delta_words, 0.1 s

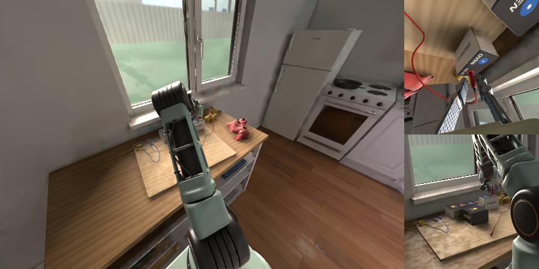R -19 505 876, 16 65 74, -97 -3 24, 26. Base. Camera 639, 0 62 79, 100 0 0

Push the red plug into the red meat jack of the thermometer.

R left 1 up 3 near 4 B500500500
